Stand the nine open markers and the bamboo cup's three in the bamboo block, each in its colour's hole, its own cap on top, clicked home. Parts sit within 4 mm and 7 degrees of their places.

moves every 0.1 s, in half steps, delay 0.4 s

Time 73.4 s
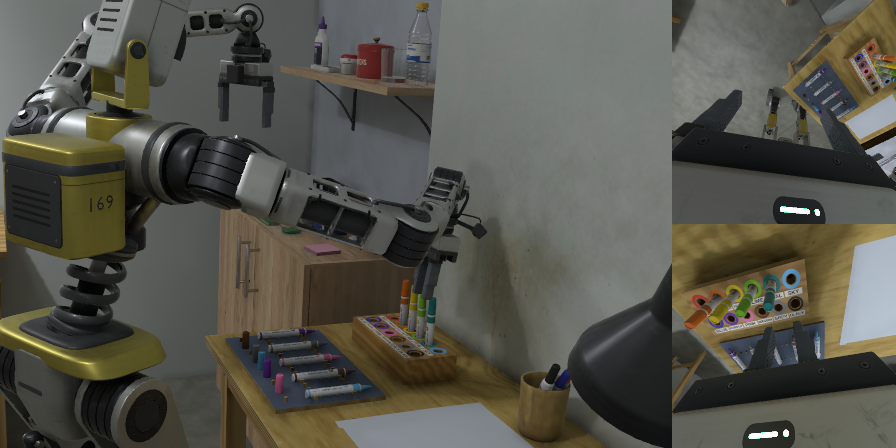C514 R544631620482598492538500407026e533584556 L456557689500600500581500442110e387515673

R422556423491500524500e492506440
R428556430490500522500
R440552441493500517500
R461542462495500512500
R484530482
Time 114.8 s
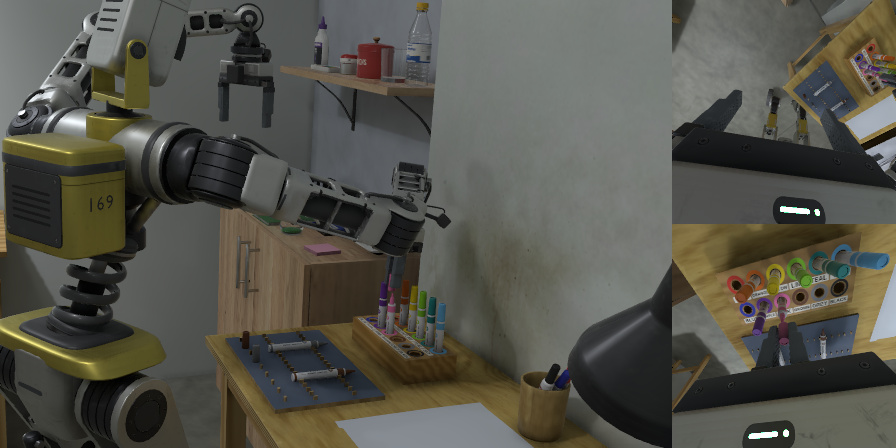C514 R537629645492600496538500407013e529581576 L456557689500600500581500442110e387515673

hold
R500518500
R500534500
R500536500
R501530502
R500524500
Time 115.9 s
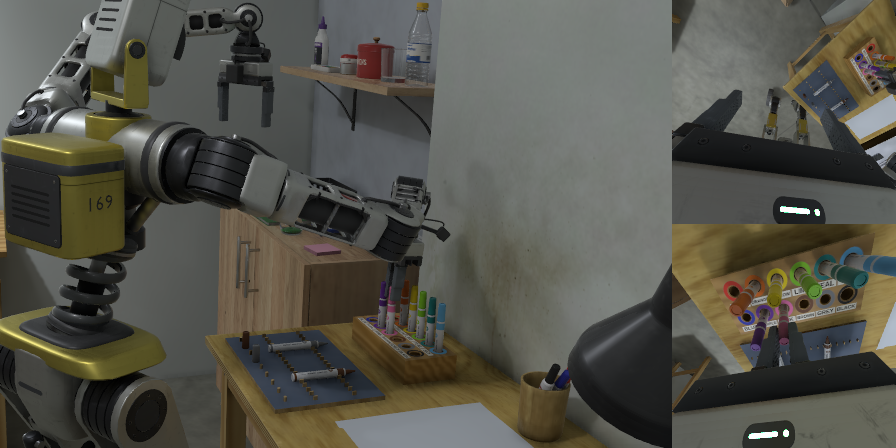C514 R537636645492600497538500407013e528584576 L455557689500600500581500442110e387515673

R501500498
hold
R500498500
R500494500
R498476499
R496456495501500502500
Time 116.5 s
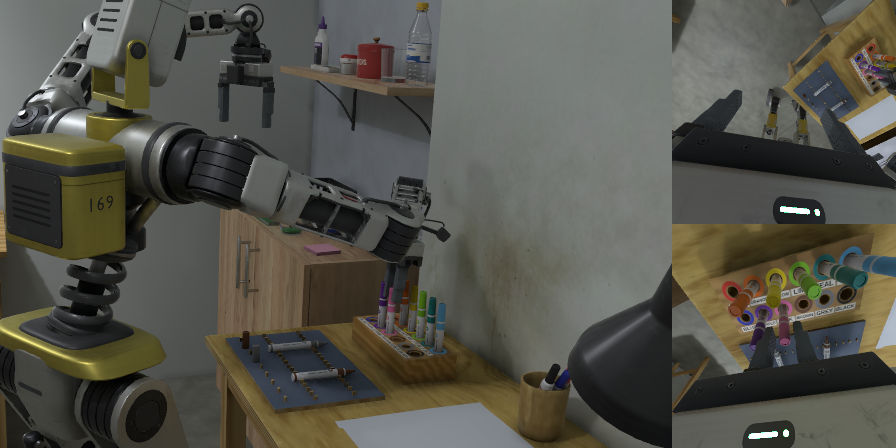C514 R538637645492600496538499407026e528584576 L456557689500600500581500442110e387515673

R490452486499500504500
R480464475496500507500
R466496458494500514500e511502467
R453530443493500519500
R442554428490500522500
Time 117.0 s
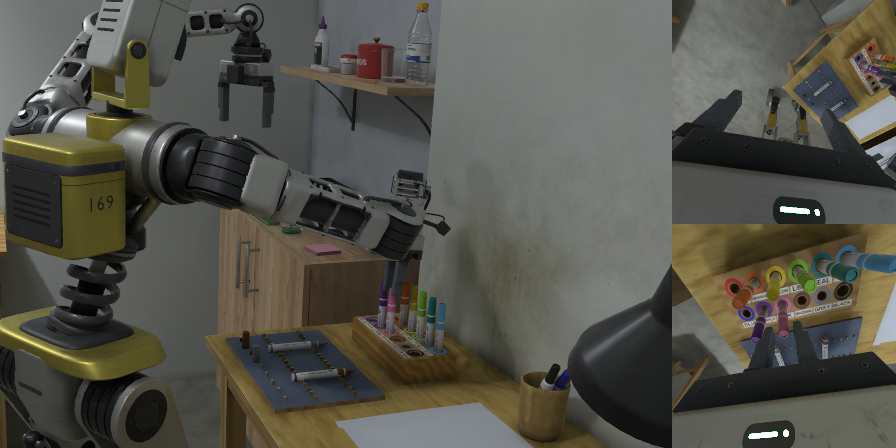C514 R536629643490599496538500407026e529582575 L456557689500600500581500442110e387515673

R435566417489500524500
R432570414487500527500
R432570414488500529500
R436566421489500526500
R446562433492500521500
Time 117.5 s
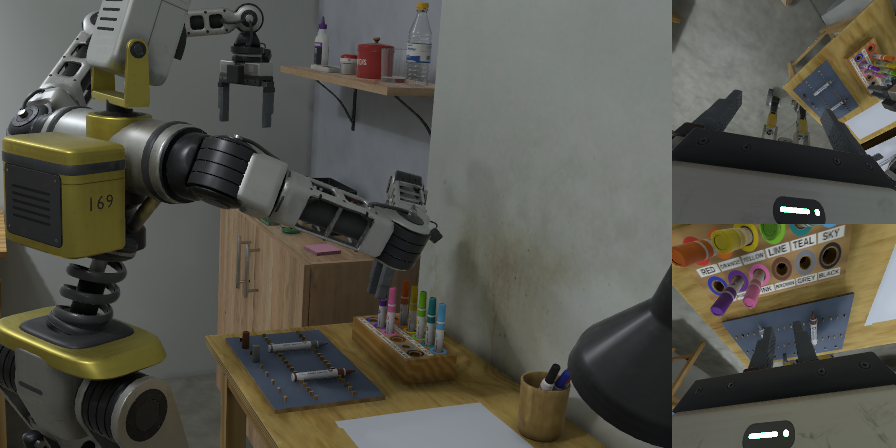C514 R523637627474596489538500407026e530588561 L456557689500600500581500442110e387515673

R464550457494500514500
R483534480
R496518493
R499506498
hold
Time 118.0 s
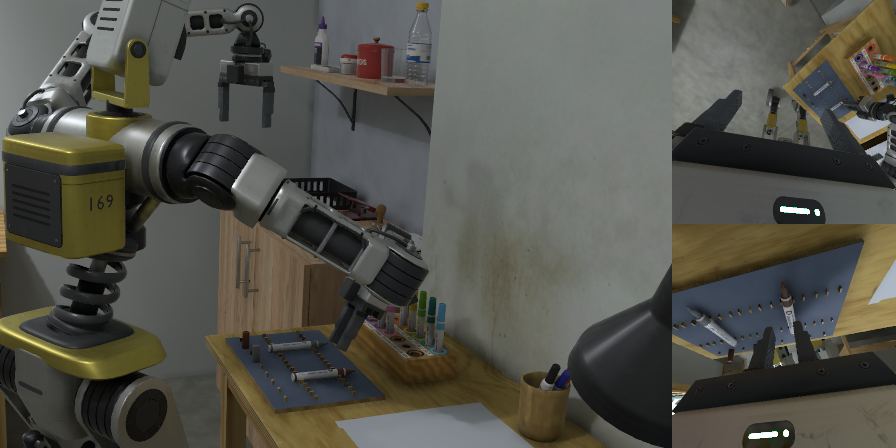C514 R508653609455587482538500407026e528596547 L456557689500600500581500442110e387515673

hold
R500514500
R500530500
R500532500
R500524500
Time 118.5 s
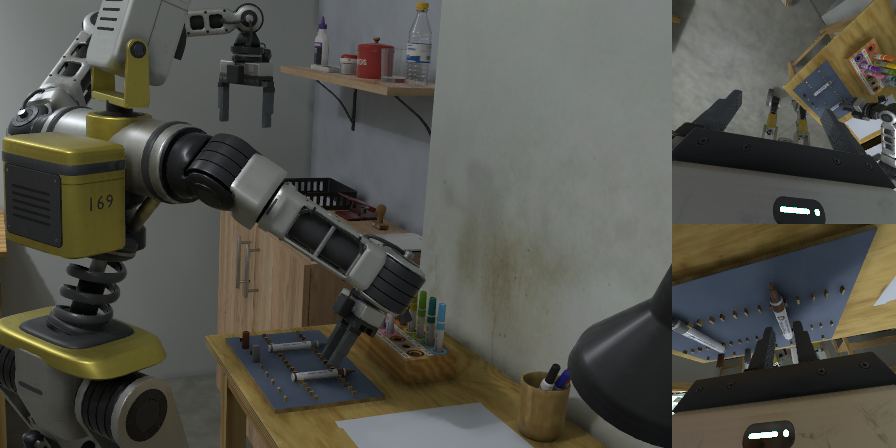C514 R506657608454587481538500407026e527597547 L456557689500600500581500442110e387515673

R500514500500500500500e501500504
hold
hold
R500498500500500500474
hold
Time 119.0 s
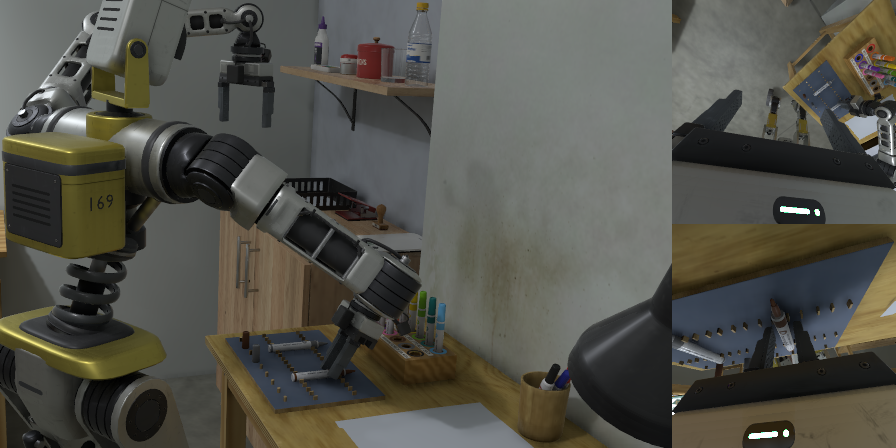C514 R506663608454587481538500407026e526599548 L456557689500600500581500442110e387515673

R500500500
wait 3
R502484499
R506466505501500496500
R522452516507500483500
R538446528515500468500
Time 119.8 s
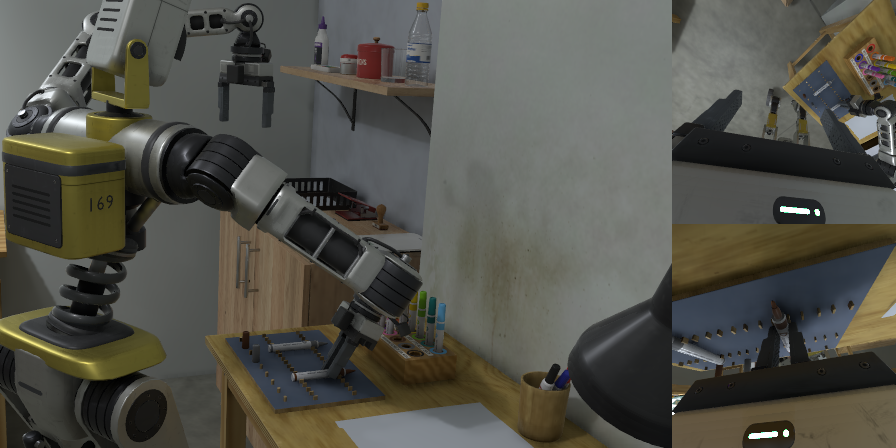C514 R506663608454587481538500407014e526598548 L456557689500600500581500442110e387515673

R551446537519500454500
R555450544522500447500
R555456544525500444500
R553458542524500442500
R550462541524500442500
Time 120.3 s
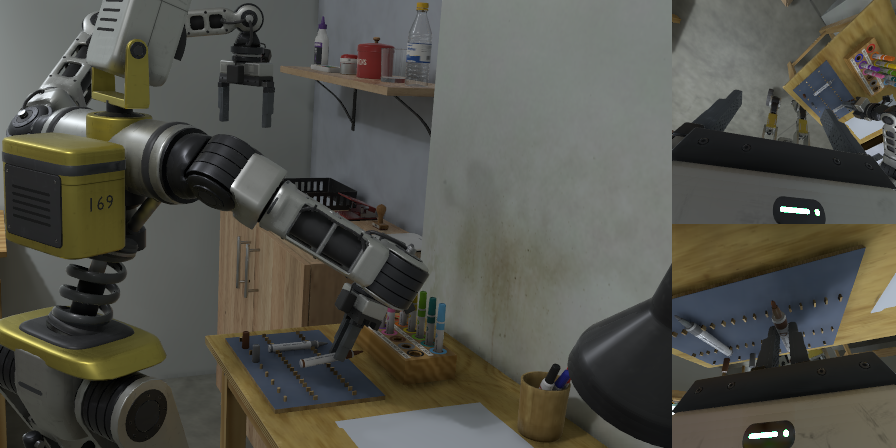C514 R512652612470594488538500407014e530592547 L456557689500600500581500442110e387515673

R546464540525500444500
R543468539525500444500
R541470538524500442500
R538474536524500442500
R538480534525500444500e495510516
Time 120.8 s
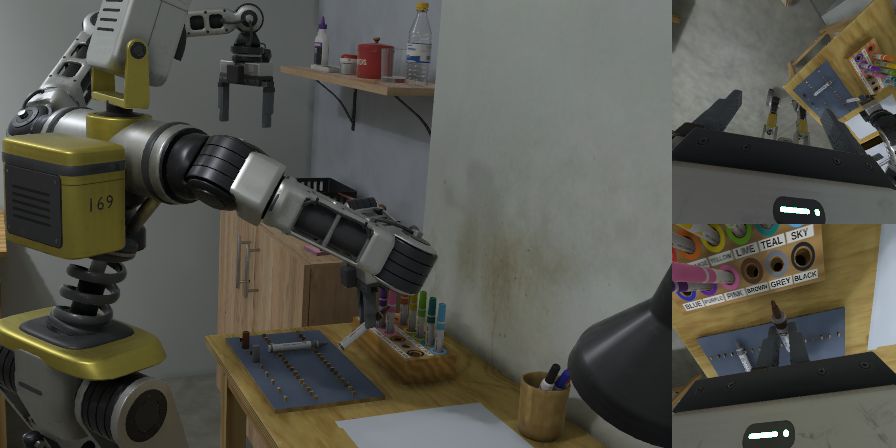C514 R527640623522597509537500407014e531589548 L456557689500600500581500442110e387515673

R535490531522500447500
R529498527519500454500
R518506518513498469500
R509512510509498481500
hold
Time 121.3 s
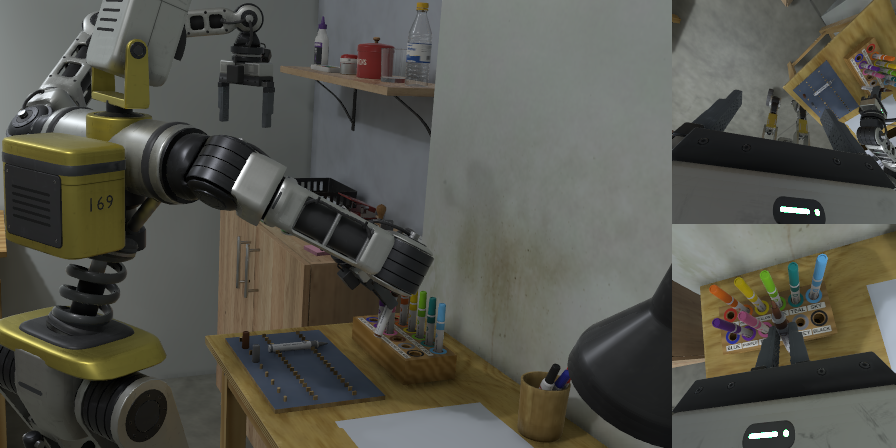C514 R538634633567569527537500407014e530592552 L456557689500600500581500442110e387515673

R502504501
hold
hold
R500508500
R499520498
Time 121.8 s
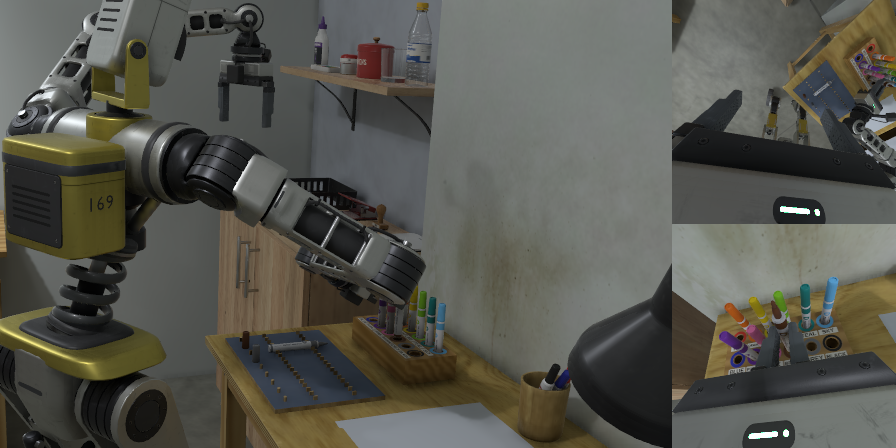C514 R541635636580550533538500408014e528595554 L456557689500600500581500442110e387515673

R498536499499500498500
R498548501
R500562500497500503500
R504554501
R502518499
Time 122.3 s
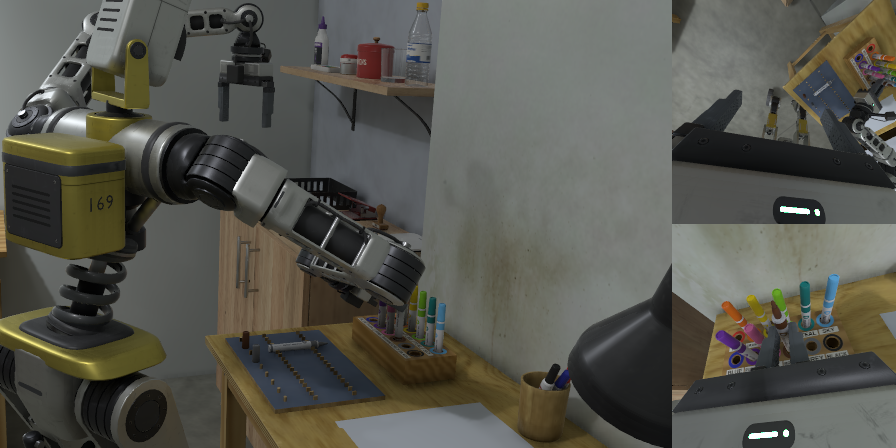C514 R542637636580550533538500407014e527596554 L456557689500600500581500442110e387515673

Re503496503
hold
hold
R500498500500500500512
hold
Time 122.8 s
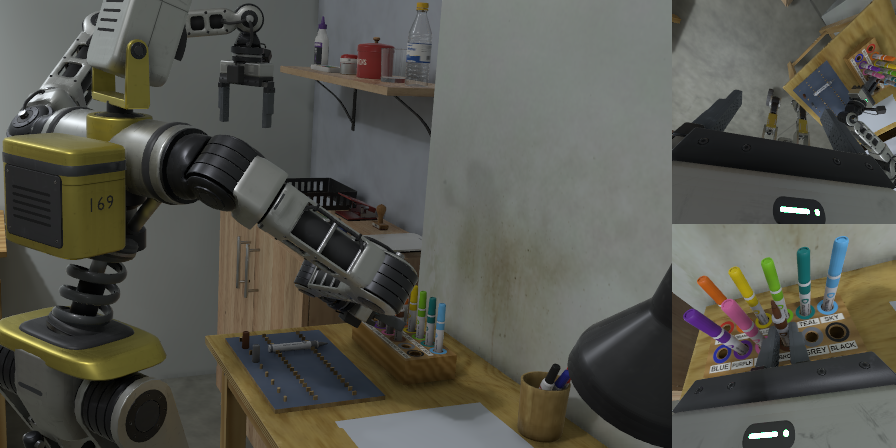C514 R542647636580550532538500407014e526599555 L456557689500600500581500442110e387515673

R500500500
hold
R496500499
R478496496497500505500
R453494496495500512500
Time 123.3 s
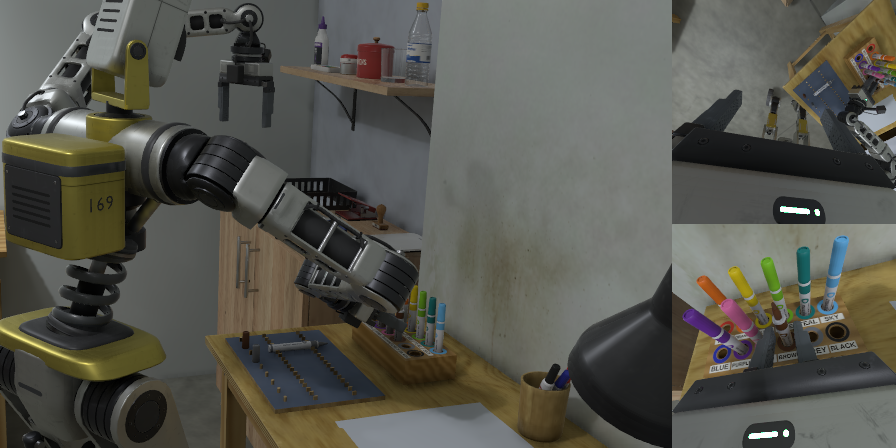C514 R542647636580550532538500407026e526599555 L456557689500600500581500442110e387515673

R418496498490500522500
R391502500485500534500
R376508505483500541500e476520545
R370512506482500543500e468522554
R368510507481500546500e460528554
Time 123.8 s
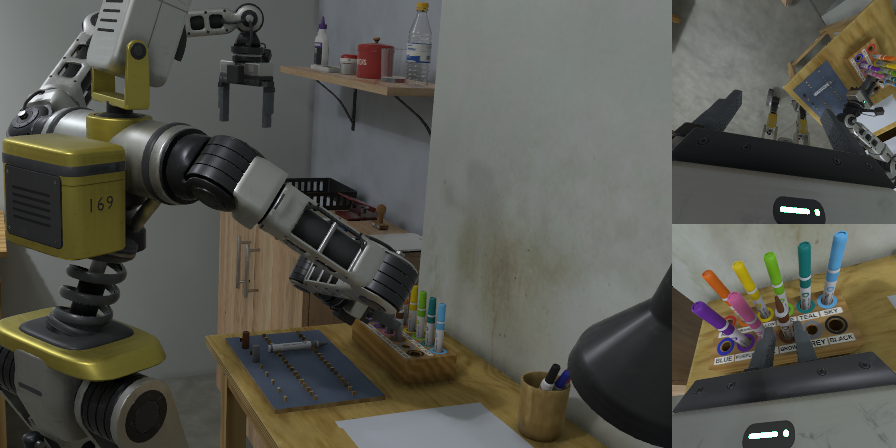C514 R534646636577556531538500407026e525601557 L456557689500600500581500442110e387515673

R368510505479502548500e453530552
R368510505479502548500e449530551
R368510507481500546500
R376512506481500541500
R392514504484500536500e463510536
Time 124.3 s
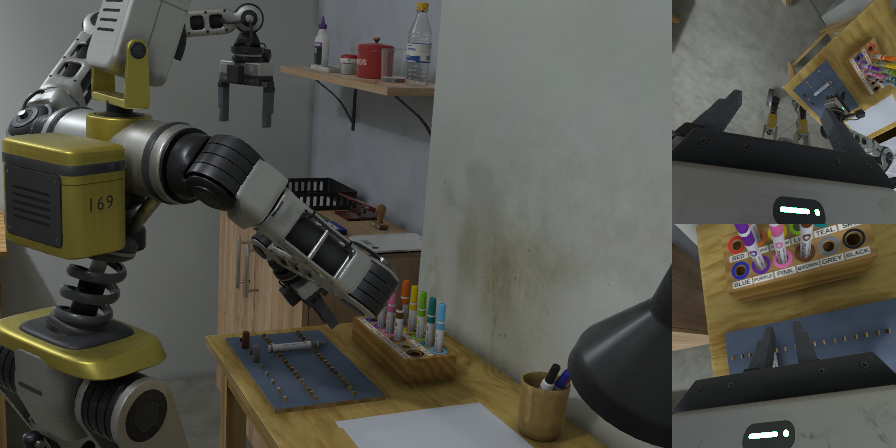C514 R496648638544588518538500407026e515607570 L456557689500600500581500442110e387515673

R427518501489500526500e484500524
R463518503496500514500e490502507
R485512500
R496504501501500502500
hold
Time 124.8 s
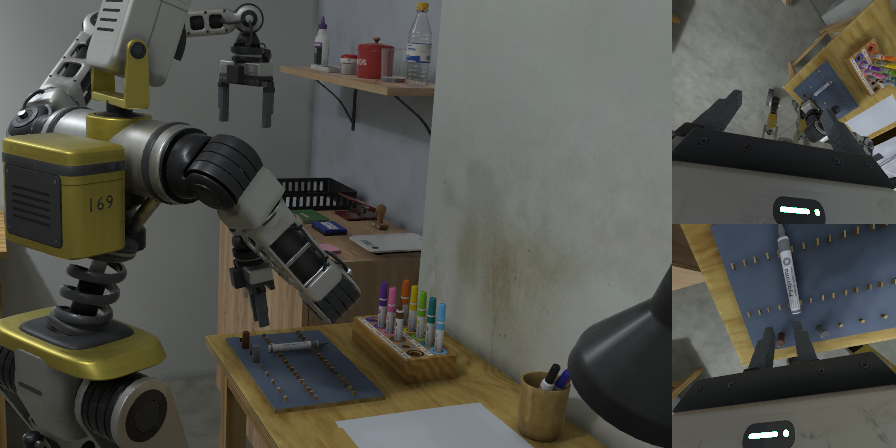C514 R467652639511599504538499407026e504612581 L456557689500600500581500442110e387515673

hold
R502520499
R502538499
R500542500
R500534500
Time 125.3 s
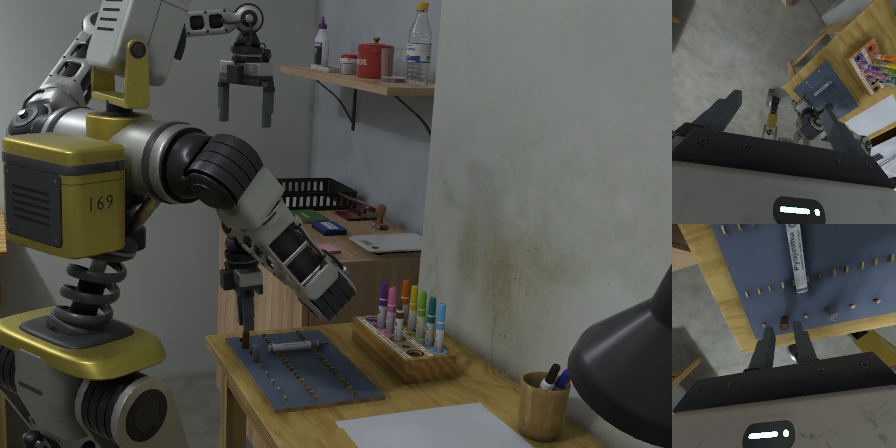C514 R465653640508600503537500407026e503613581 L456557689500600500581500442110e387515673

R500520500
hold
hold
R500500500500500500474
hold
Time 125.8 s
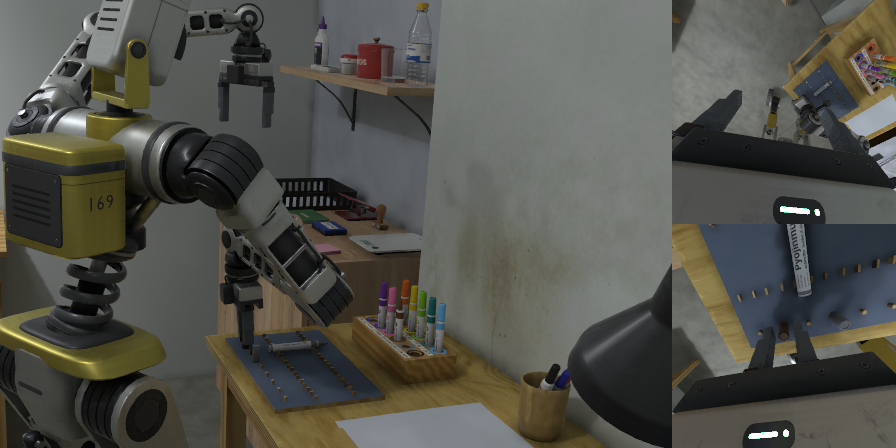C514 R465662639508600503537500407026e502615579 L456557689500600500581500442110e387515673

hold
hold
hold
hold
R500476500
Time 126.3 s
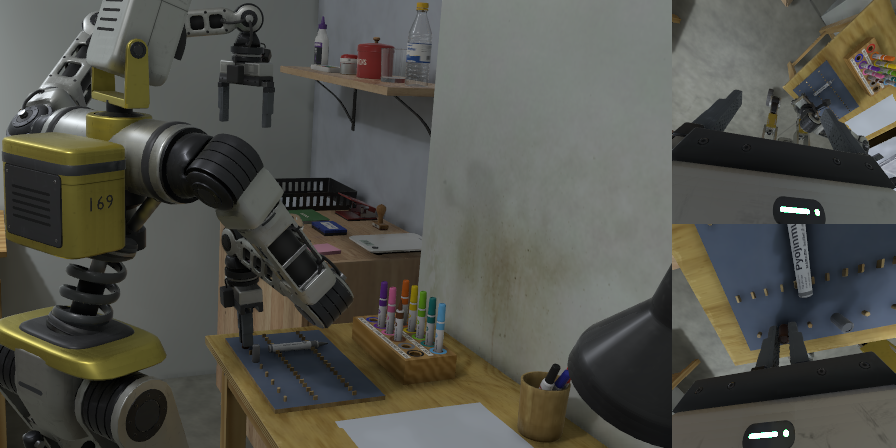C514 R465662640508600503537500407013e502615579 L456557689500600500581500442110e387515673

R504454499
R521446500
R548448500e545464503
R583450498e570448489
R612452497e573448471
R625454497
R629456496
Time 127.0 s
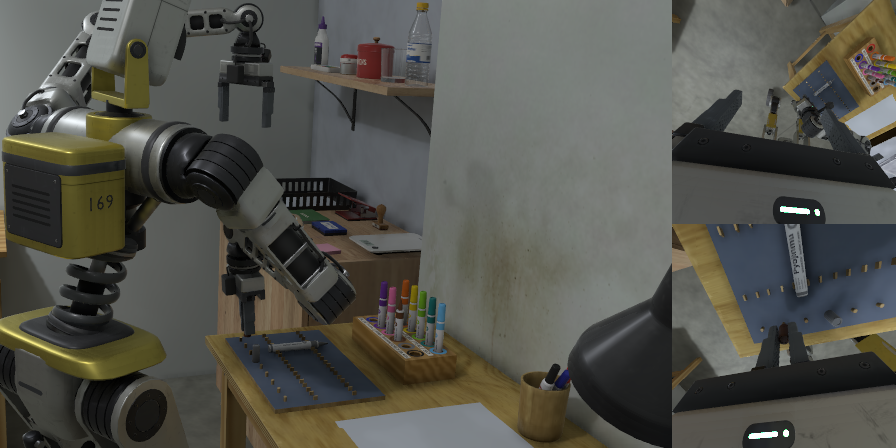C514 R468653639508600504538500407013e507611580 L456557689500600500581500442110e387515673

R629456496
R629458496
R629458498
R627458499
R620464497
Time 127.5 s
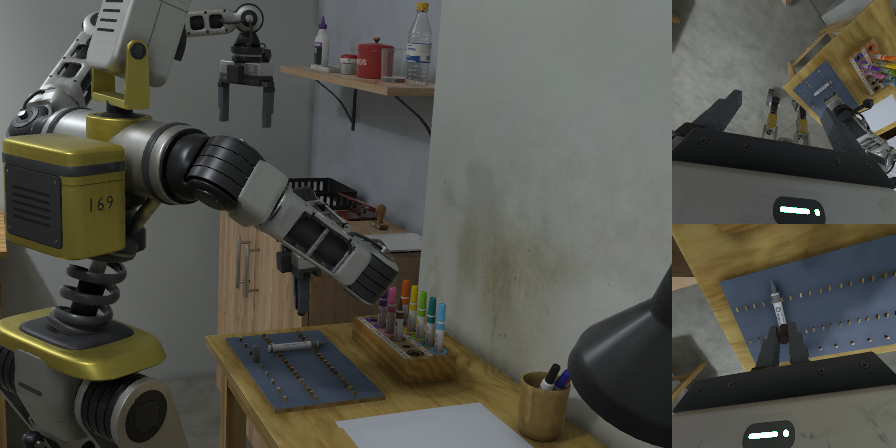C514 R503639638508600503538500407013e523598569 L456557689500600500581500442110e387515673

R610474496
R577490497
R542504500
R516508499
hold
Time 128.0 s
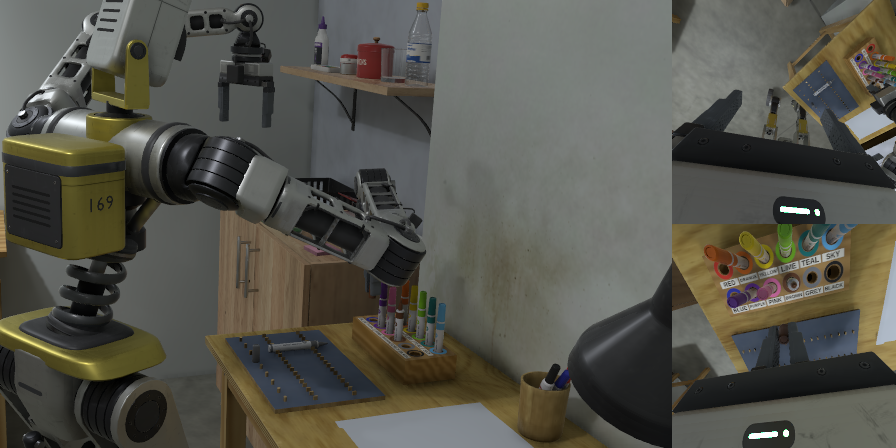C514 R536629636507600503537500407013e530588564 L456557689500600500581500442110e387515673

hold
hold
hold
hold
R498500501
